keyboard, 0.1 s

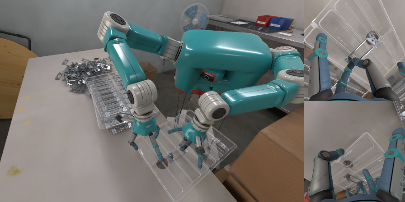R -9 451 307, 6 100 -7, 82 0 57, 66, tips 0 -40 123, 96 0 109, 0 40 123, -95 0 110. L 135 479 302, -27 96 -7, -77 -26 -58, 0, tips 0 3 123, 82 0 119, 0 -6 123, -82 0 119. Camera 526, 2 63 77, 100 -3 0

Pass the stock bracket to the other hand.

R> x23 L> d1 r3 w1
